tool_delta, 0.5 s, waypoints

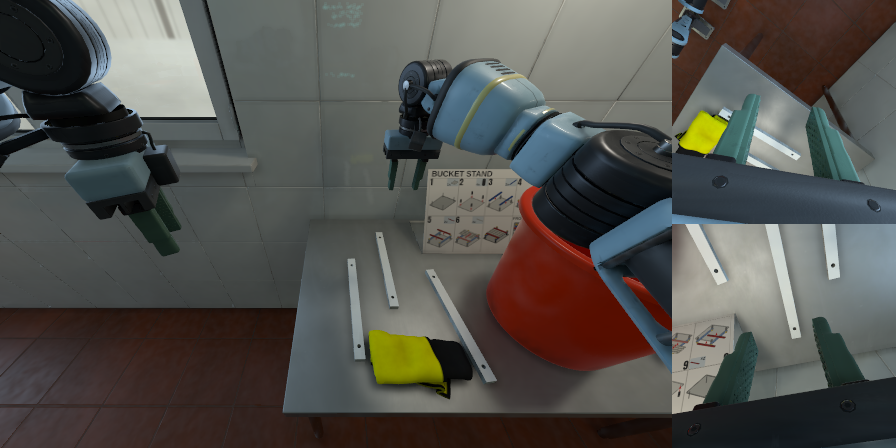R 162 273 477, 0 100 0, -100 0 0, 48. L -231 209 228, 0 100 0, -43 0 90, 40. Base. Head 0 40. Camera 614, 0 64 77, 100 0 0

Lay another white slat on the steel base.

R502496689500500501500 L500500500 B500500500
